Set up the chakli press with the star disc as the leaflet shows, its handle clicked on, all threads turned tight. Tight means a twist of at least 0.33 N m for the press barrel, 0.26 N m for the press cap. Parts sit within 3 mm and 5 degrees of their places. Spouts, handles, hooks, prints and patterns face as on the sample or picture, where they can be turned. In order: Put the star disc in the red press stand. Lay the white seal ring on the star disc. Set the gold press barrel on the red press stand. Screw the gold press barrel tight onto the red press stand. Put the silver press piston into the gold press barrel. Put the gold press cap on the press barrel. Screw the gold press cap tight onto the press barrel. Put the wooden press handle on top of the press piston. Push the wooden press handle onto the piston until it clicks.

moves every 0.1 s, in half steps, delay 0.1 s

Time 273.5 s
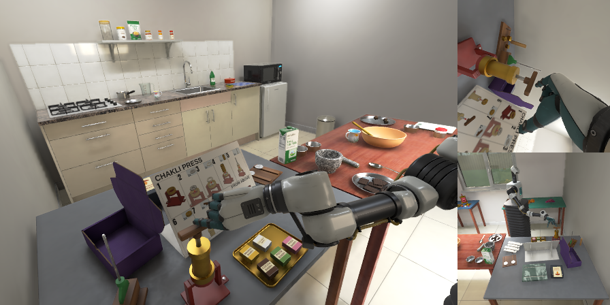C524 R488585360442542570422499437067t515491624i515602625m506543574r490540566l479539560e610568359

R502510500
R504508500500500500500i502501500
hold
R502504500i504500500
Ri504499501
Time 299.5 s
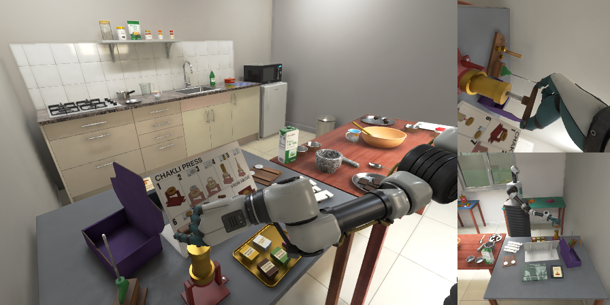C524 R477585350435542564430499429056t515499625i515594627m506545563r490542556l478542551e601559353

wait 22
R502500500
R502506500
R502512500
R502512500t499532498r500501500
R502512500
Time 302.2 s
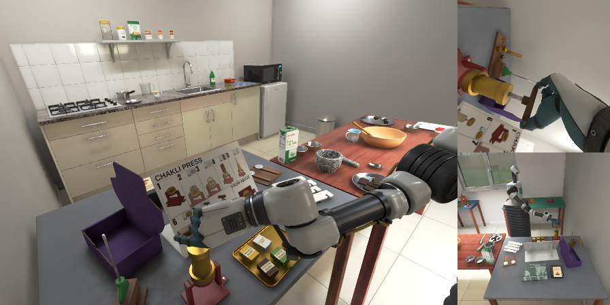C524 R476587350435542564429499429056t515499625i515594627m506545563r490542556l478542551e601559354

R502510500
hold
hold
Rt502532499
hold
R504498500
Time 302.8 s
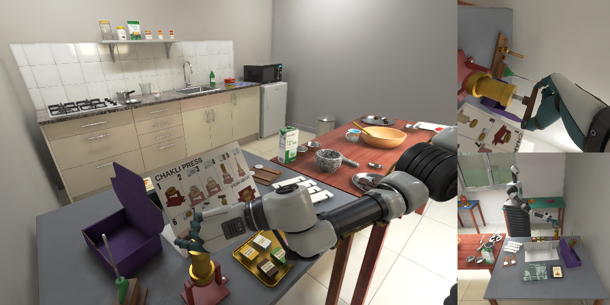C524 R476590350435542564430499429056t513499624i515595627m506545563r490543556l478542551e600559354

R504494500
R504490500
R504484498
R504480498
R504480498
hold
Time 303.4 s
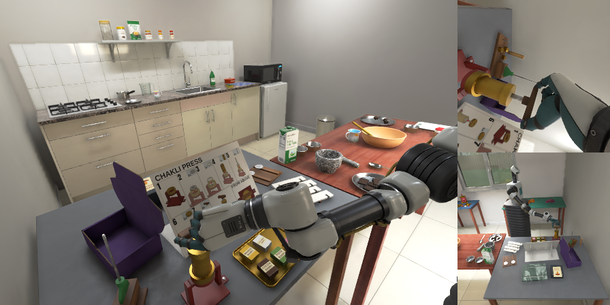C524 R476588350435542564430499429056t514499624i515594627m506545563r490543556l478542551e601559354

hold
hold
R502498500
R502500500
R502502500
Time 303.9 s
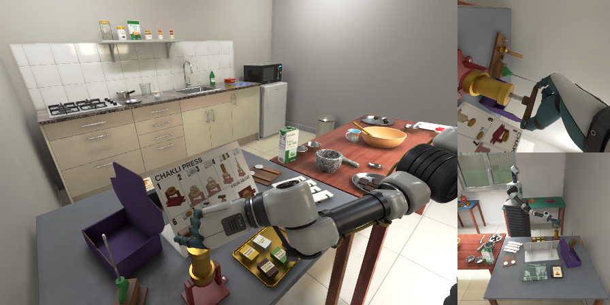C524 R476588350435542564430499429056t514499624i515594627m506545563r490543556l478542551e601559354

R504504498
R504502500
hold
Rt502532499
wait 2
Rt501516501i501487502
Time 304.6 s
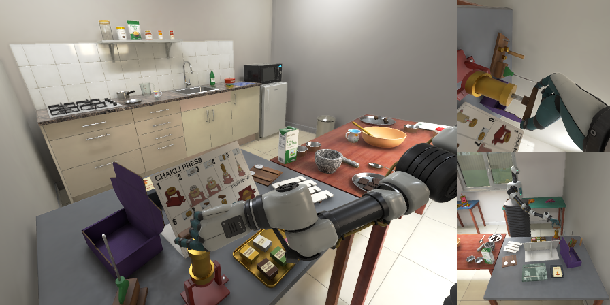C524 R476589351435542564430499429056t515499624i515594627m506545563r490543556l478542551e600559354

Rt499500500i500499500
Rt500498500i500502500
Rt499496500i499503499
Rt500492499i500506499m500499503r500499502l500499501
Rt500492498i500507498m500499506r500497503l501497503
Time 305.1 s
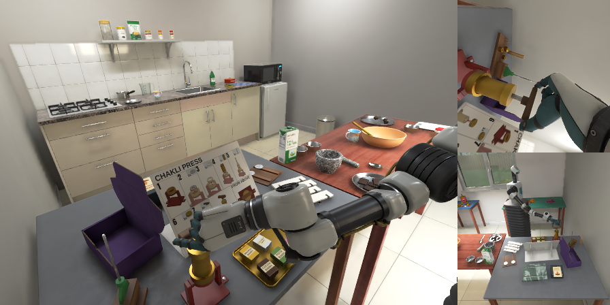C524 R476589351435542564430499429062t515494624i515598626m506545563r490543556l478542551e600559354

Rt500495499i500510497r500498506l501498505
Ri500506498m500500506r500499504
Ri500501499m500500506r500500503l500500502
Rt500501500i500499500r500500502l500501503
Rm500500503r500500502
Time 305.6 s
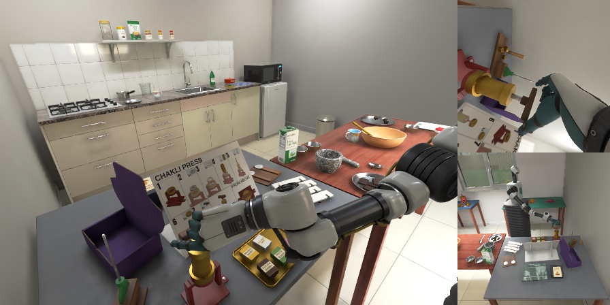C524 R476589351435542564430499429071t515488623i515605624m506544572r490540562l479539556e600559354

Rr500500502l500500503
R504492498r500500502
R506482496r500500502
R510470493r500500502
R513460489l501500501
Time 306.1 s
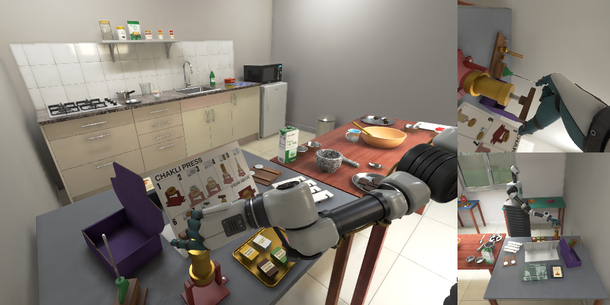C524 R477587350435542564430499429070t515489623i515605624m506544574r490540565l478539559e601559354

R517450483
R525442477
R527446476
R523458481
R515472487
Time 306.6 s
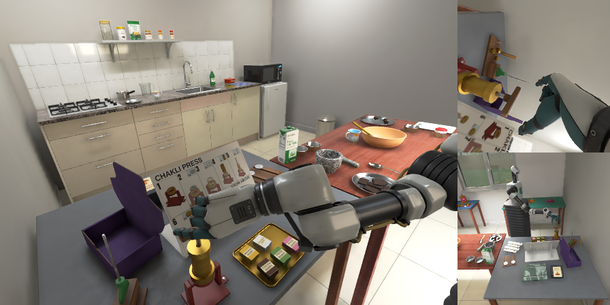C524 R481576346435542563430499429070t515489623i515605624m506544574r490540566l479539560e604562351

hold
hold
hold
hold
hold
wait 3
